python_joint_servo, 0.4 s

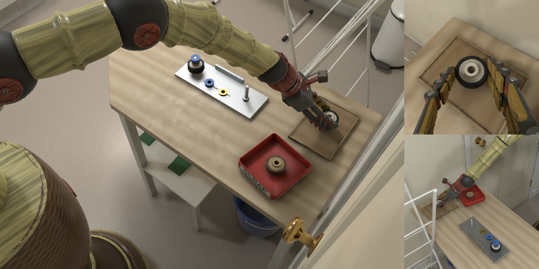R joints 17 63 15 59 -78 19 -81, 874 -356 62, 47 -48 -74, -72 -69 -1, 56. Torso joints 264. Camera 184 -571 926, 37 42 -83, 71 -70 -3
arm.servo_j([0.302, 1.091, 0.267, 1.025, -1.354, 0.337, -1.406])
arm.gripper.move(0.056)
torso.move(0.264)

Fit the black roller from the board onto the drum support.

arm.servo_j([0.254, 0.872, 0.361, 1.178, -1.436, 0.329, -1.321])
arm.gripper.move(0.045)
